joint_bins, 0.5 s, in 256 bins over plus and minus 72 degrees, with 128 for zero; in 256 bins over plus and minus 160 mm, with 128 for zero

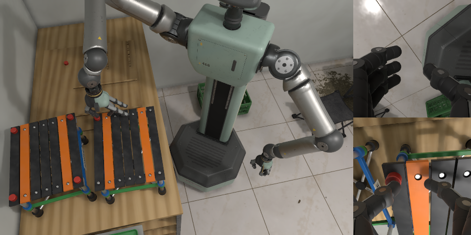R joints -30 136 26 111 -63 29 15, 488 -363 1087, 2 -2 -100, -59 81 -3, 32, tips 0 -25 144, 23 97 134, 0 24 147, -23 100 132. L joints 40 55 -132 95 -4 -31 -155, 153 355 534, 1 0 -100, 0 -100 0, 30, tips 0 25 145, 23 -23 146, 0 -23 146, -23 -23 146. Torso joints 756. Base. Camera 919 195 2050, -48 -24 -84, -44 90 0

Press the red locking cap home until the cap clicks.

127 128 128 127 128 128 128 76 128 125 130 128 127 129 128 131 128 128 128 128 128 128 128 128 128 128 128 61 128 128 128 128 128 128 128 128 128 128 128 128 127 128 128 128
